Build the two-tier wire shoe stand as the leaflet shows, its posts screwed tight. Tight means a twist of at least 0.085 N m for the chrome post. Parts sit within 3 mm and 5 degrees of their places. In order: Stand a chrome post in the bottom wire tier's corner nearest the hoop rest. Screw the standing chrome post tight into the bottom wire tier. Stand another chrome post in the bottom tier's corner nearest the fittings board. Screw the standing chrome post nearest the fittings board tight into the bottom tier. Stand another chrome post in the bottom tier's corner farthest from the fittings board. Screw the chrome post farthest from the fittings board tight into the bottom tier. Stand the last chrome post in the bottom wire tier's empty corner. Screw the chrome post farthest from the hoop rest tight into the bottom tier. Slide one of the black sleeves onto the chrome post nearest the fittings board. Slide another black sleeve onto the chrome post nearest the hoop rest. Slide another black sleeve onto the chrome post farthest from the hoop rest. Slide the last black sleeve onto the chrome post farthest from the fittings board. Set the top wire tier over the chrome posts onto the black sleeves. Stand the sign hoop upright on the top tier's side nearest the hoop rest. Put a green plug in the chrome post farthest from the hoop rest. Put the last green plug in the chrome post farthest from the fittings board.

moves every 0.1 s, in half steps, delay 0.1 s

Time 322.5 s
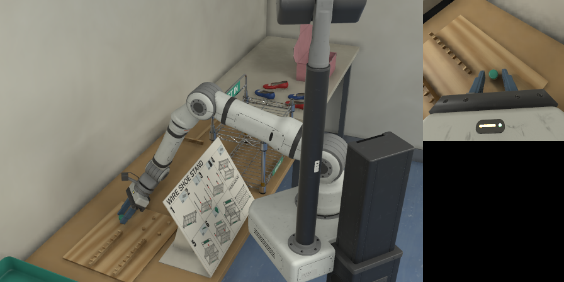C531 R405793609438575478467501594038e488671599

hold
R500500500500500500474
hold
hold
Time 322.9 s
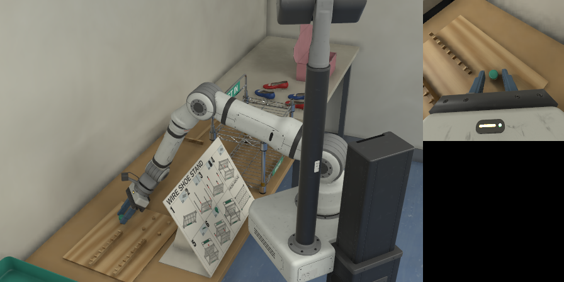C531 R405793609438575478467501594035e488670599

hold
hold
hold
R500498500500500500492
hold
hold
R500500500
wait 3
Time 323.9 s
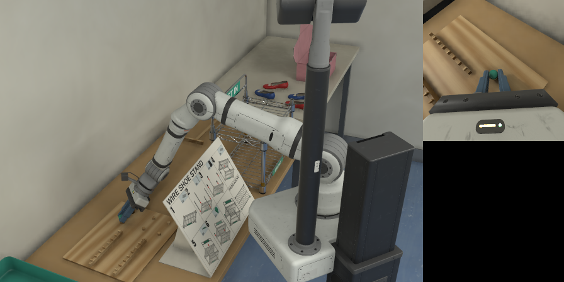C531 R405793609438575478467501594019e488671599

R500474500
R502448500
R510424502
R524420505500504498500
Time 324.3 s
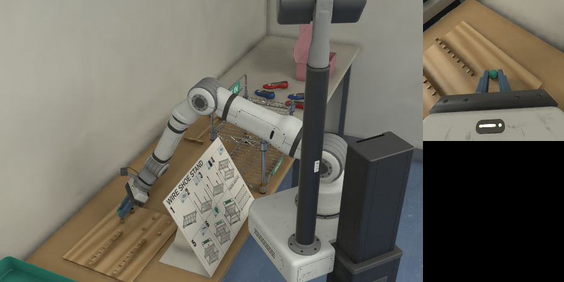C531 R405786609438575478467500594019e489666599

R545418514498508494500
R567422522496510492500
R577424525496512494500
R579426525498514494500
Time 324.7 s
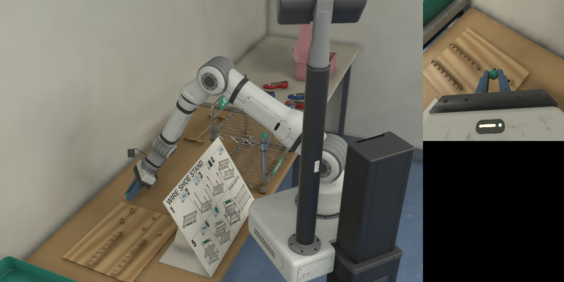C531 R416769613439577480473503596019e497649598

R579426523498514494500
R579426525498516496500
R579426525498516496500
R579426525500516498500
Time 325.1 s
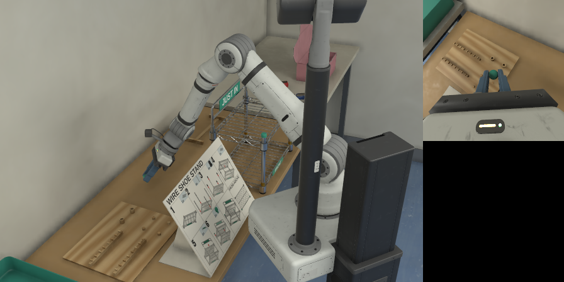C531 R432753619439578486484505599019e511632597

R579426527500516500500
R581428529500518500500
R581432533502518500500
R583436535502520500500
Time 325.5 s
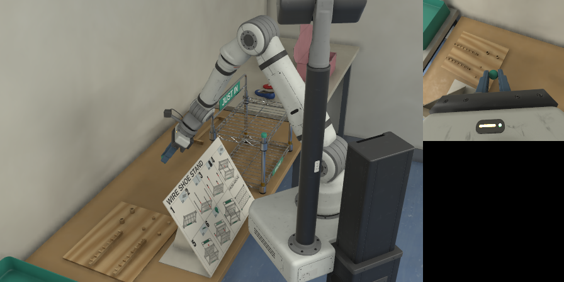C531 R449737625438578494497505600019e527618593

R586440541502522500500
R588444545502524500500
R588450551502526502500
R588454553502526502500
